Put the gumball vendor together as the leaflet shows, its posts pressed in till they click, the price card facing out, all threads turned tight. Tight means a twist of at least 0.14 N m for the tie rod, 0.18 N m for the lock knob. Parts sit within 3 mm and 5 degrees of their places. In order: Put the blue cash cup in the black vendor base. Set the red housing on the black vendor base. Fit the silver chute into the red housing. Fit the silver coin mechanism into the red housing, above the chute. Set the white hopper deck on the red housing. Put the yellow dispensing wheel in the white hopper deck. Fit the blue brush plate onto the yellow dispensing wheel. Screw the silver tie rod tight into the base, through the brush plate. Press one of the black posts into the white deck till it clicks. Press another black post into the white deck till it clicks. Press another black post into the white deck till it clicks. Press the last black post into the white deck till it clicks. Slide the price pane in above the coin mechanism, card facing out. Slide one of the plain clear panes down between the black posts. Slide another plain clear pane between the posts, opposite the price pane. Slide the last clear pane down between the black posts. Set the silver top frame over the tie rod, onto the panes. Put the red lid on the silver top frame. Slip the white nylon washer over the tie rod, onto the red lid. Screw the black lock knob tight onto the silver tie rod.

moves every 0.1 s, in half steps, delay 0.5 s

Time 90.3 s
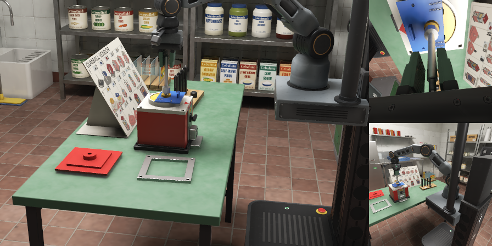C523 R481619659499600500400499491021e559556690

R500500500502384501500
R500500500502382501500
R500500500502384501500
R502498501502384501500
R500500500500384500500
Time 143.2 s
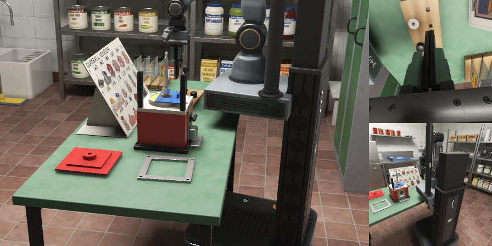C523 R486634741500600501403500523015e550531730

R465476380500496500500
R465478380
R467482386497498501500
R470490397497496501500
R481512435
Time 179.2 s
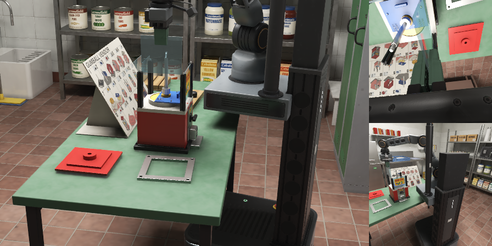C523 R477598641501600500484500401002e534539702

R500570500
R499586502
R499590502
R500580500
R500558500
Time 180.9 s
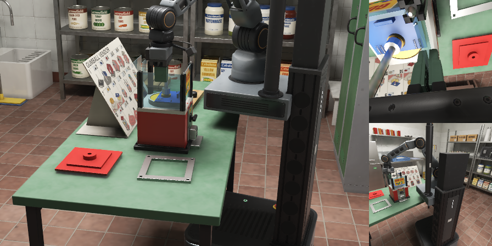C523 R477627641500600500484500401002e529543697

R500480500
R499454502
R501424503
R500406509500498500507
R494404536500490500500
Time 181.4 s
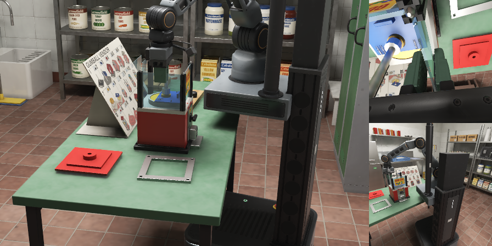C523 R477627641500600500483500402015e529543697

R486418570501482498500
R482454600501476498500
R480490615500472500500
R479516621500470500500
R479528621500470500500
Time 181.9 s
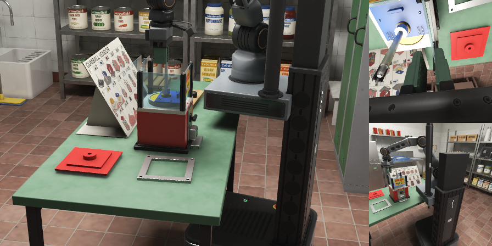C523 R476607644500600500486500401015e534539704

R479534621502470501500
R479536621502470501500
R479536621503470499500
R477538620503470499500
R478538618500470500500
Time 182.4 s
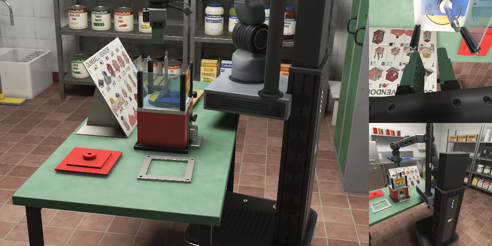C523 R472604674500600499512499401022e541533718

R480536619500470500500
R479536621502472501500
R479536621502472501500
R479536621502470501500
R479538621502470501500
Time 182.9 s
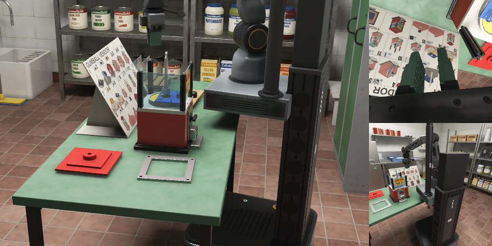C523 R467613704500600500537500407022e543532725

R477538620502470501500
R476536622502470501500
R479536621502470501500
R479538621502470501500
R477538620502470501500
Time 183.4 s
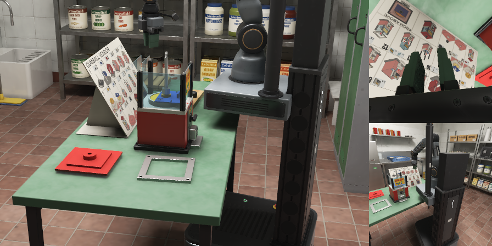C523 R463622737500600500561500421022e538533730

R477538620500470500500
R479538621500470500500
R479538621502472501500
R479538621502472501500
R479538621502470501500
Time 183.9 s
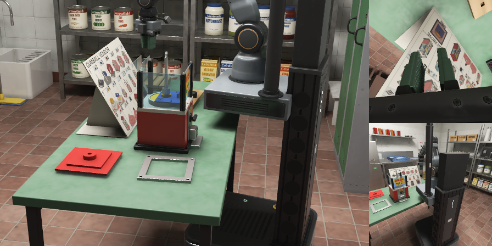C523 R457632773500600500583500444022e524540744

R479538616502472501500
R480538603502474501500
R487538568502482501500
R493538533502492501500
R498524512
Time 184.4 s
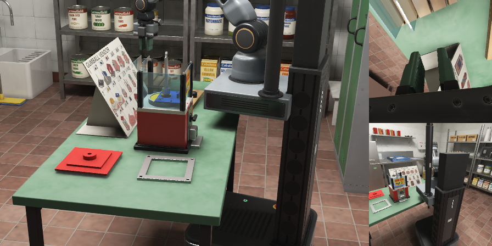C523 R453641803500600500594500466022e515550758

hold
hold
R498500499
R498502499
R500514500
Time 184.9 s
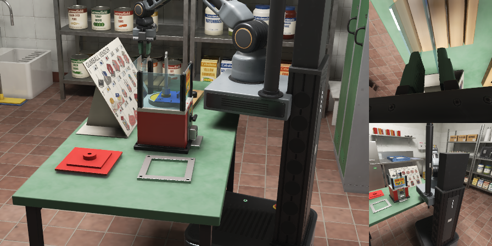C523 R450650822500600500598500482022e508565771

R502526501
R502538501
R500542500
R500538500
R500528500
R500516500
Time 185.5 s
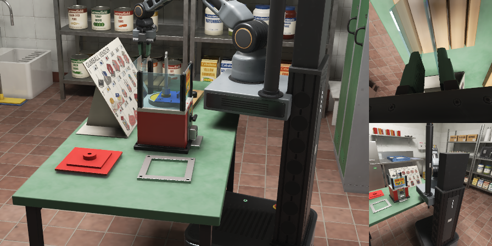C523 R450653822500600501598500482022e507566772

hold
hold
R500498500500500500478
R500500500
R500502500
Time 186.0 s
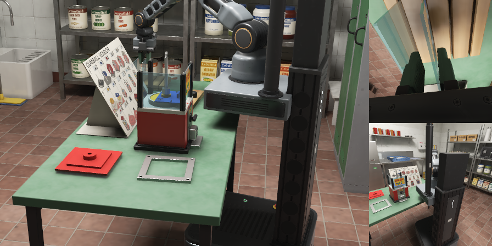C523 R450662822500600501598500482022e506570774

hold
hold
hold
hold
hold
R500480500
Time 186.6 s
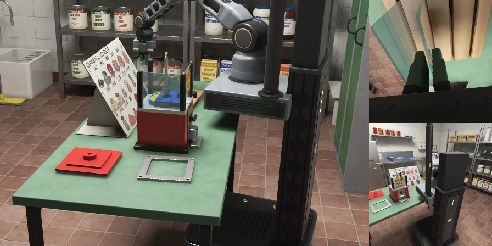C523 R450662822500600501598500482003e505571774

R500454500
R501424498
R501404494
R503394474
R505398450
R508414422
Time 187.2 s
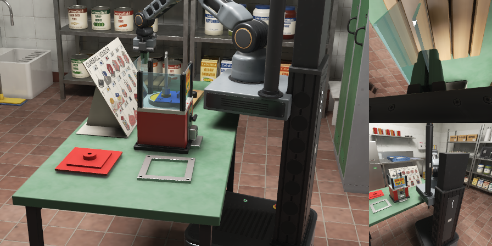C523 R450658822500600501598500482002e507568773

R510432403
R512448390498498499500
R512460383
R512468383
R513470381
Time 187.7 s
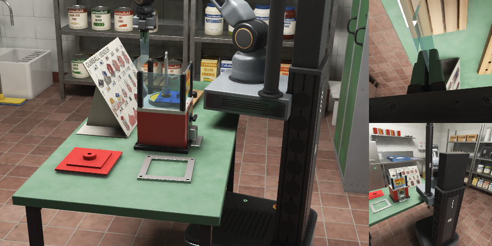C523 R451633814499600501598501482002e512556766

R513470381
R511470380
R511470380
R512470379
R514470380
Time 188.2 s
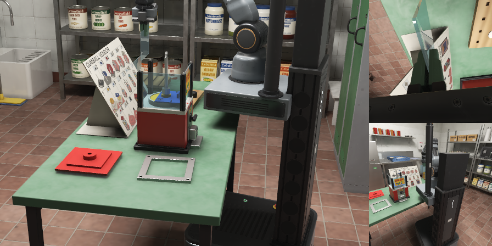C523 R453621784499600501598501483002e522541749

R511470380
R511470380500498500500
R511470380
R511470380
R511470380
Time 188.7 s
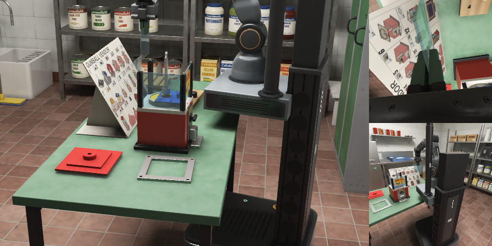C523 R456612751499600501598501483002e533535735

R512470379
R512470379
R511470380
R511470380
R510470378
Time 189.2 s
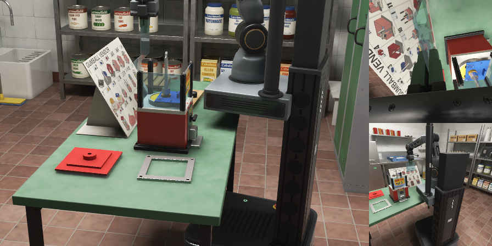C523 R459604718499600501599501483002e540532728

R509472380
R510478387
R510486398
R506508435
R501528473
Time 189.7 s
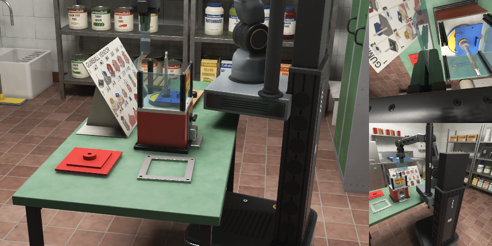C523 R461595685499600501599501483002e538533721

R498524495
hold
hold
hold
hold
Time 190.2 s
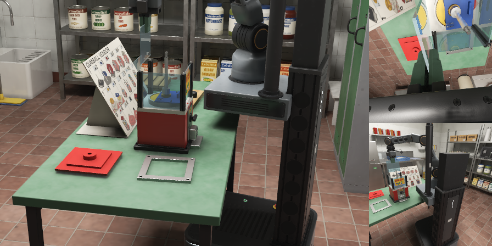C523 R463593661499600501599501484002e532537710

hold
R500502500
R501506503
R501510503
R499512502
R499512502
R500510500
hold
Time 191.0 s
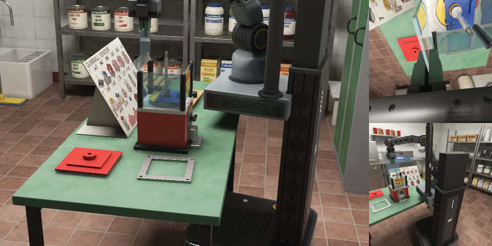C523 R463595661499600500599501483002e531538710

R500502500
hold
hold
R500522500
R500548500
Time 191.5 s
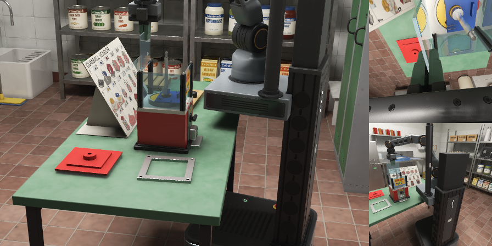C523 R463598661499600500599501483002e531538710

R500570500
R500584500
R500588500
R500582500
R500558500
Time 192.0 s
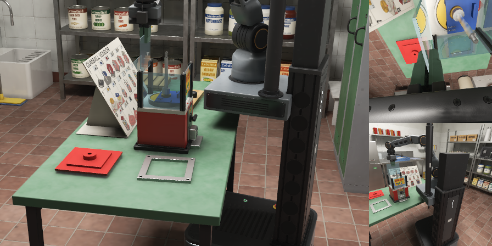C523 R463604661499600500599501483002e531538709

R500534500
R502514501
hold
R499500502
hold
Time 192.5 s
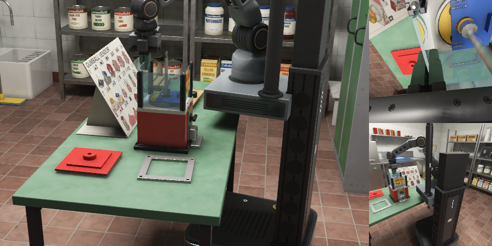C523 R463624661500600501599501483002e527541706

R500500500
hold
R500500500500500500513
hold
hold
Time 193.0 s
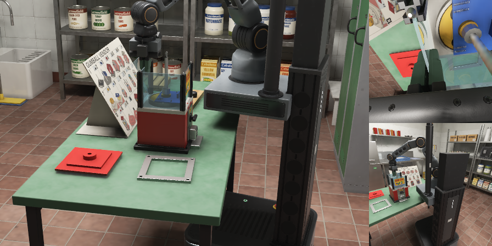C523 R463627661499600500599501483002e525542705

hold
hold
hold
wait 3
R500480500
R500456504500500500507
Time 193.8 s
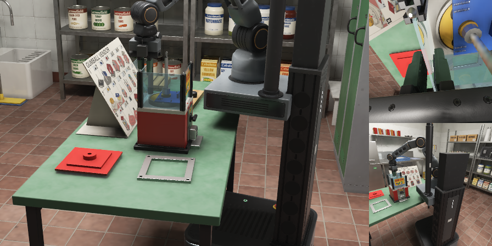C523 R463627661499600500599501483015e525542705

R498434520
R494426540
R487452577
R481490608
R479514621
R481522622
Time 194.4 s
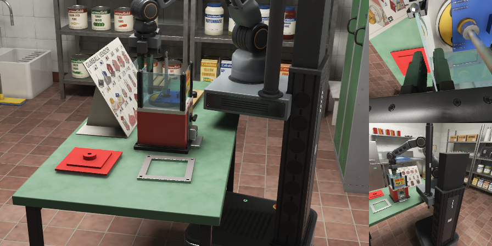C523 R463621662499600500599501483015e528540708

R481524622
R479524621
R479526621
R480526624
R480526624500502500500
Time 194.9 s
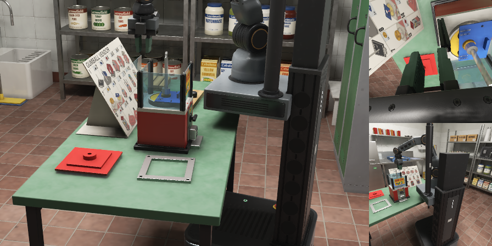C523 R459614687499600500599501483022e533535719

R480524624
R478524623
R478526623
R480526624
R480526624
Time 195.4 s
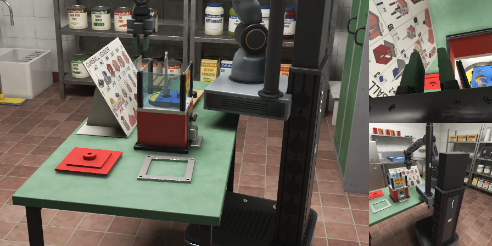C523 R455620717499600500599501483022e531535726

R481526622
R478526623
R478526623
R480526624
R478526623
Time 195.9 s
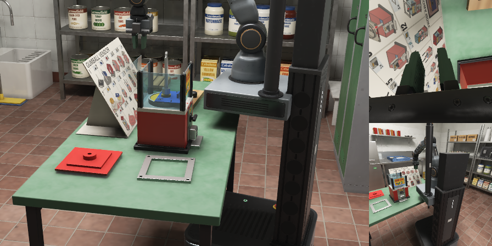C523 R450627755500600500598500483022e522539739

R478526623
R478526623
R480528619
R482544607
R485560585
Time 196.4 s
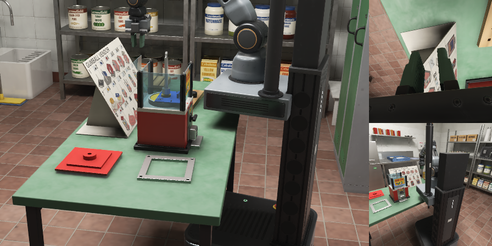C523 R446633785500600500598500483022e514547751

R490560552
R496548520
R498526504
hold
hold
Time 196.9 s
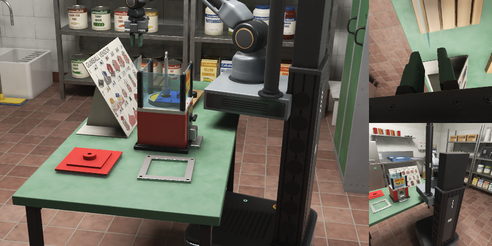C523 R441643819500600500598500483022e504570771

hold
R500514500500502500500
R500528500
R500538500
R500542500
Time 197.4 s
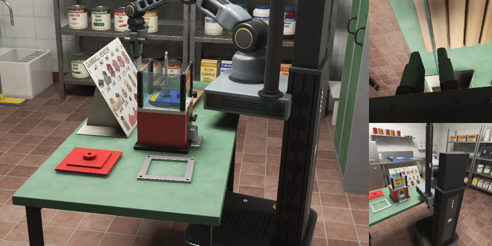C523 R440651824500600500598500483022e503574773

R500540500
R500530500
R500514500
hold
R500500500500500500478
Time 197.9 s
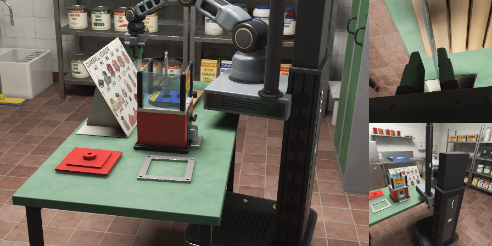C523 R440658824500600500598500482022e501578774

hold
R500502500
hold
hold
hold
hold
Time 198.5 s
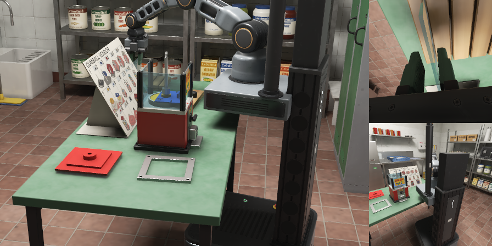C523 R440662824500600500598500482022e501580775

hold
R500478500
R500454500
R501422498
R506404489500502500500
R519402462500512500500
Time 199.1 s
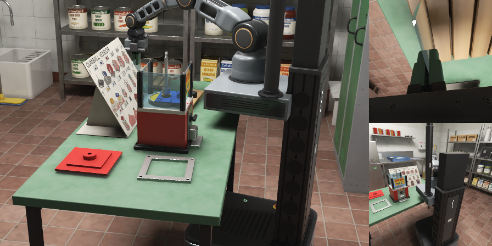C523 R440663824500600500598500482002e501580775

R533414432500520500500
R544436408500526500500
R551454396498530499500
R554464390498532499500
R554466390498532499500
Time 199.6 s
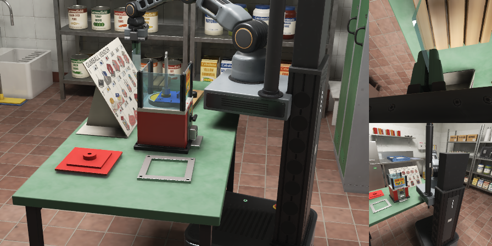C523 R441647823500600500598501481002e504572772

R554466390498532499500
R554466390498532499500
R550464388498532499500
R548464387498532499500
R546464388498534499500
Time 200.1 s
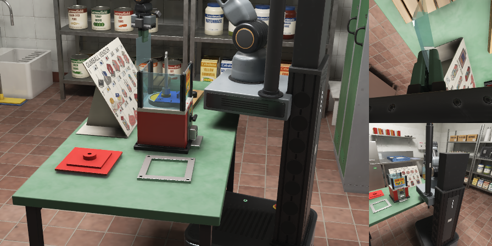C523 R452631798499600501590501457002e517547755

R542464386498534499500
R539462384498534499500
R536462385498536499500
R532462383498536499500
R528460383498536499500
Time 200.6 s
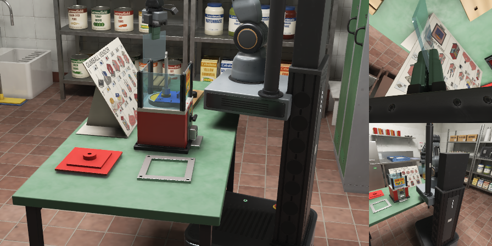C523 R467620764499600500571501430002e540533736

R524460381498536499500
R522460382498536499500
R518460380498536499500
R514458380498538499500
R514458380498538499500
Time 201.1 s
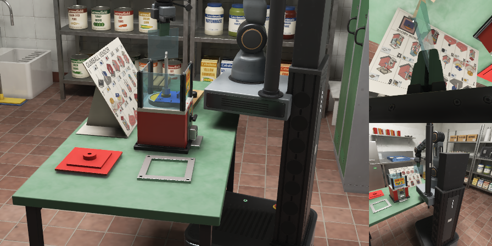C523 R475611736499600500547501412002e554530730

R514460380498538499500
R514464384500536500500
R511474397500532500500
R507500433497520501500
R501524469497510501500
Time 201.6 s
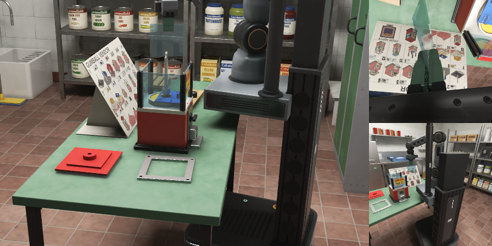C523 R480599703499600500515501401002e558530730

R499524490
hold
R500500500
hold
hold
